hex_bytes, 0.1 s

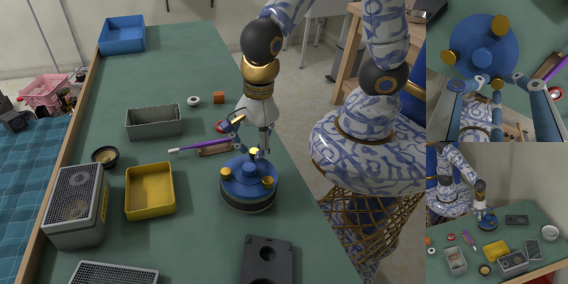R 77 439 482, 0 100 -2, -24 2 97, 30, tips 0 -23 147, 20 11 147, -20 12 147. Base. Camera 1413, -3 65 76, 100 4 0

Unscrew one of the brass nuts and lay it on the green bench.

8007FF80F8037FDAC0C8C800800800800800800800800800800800800
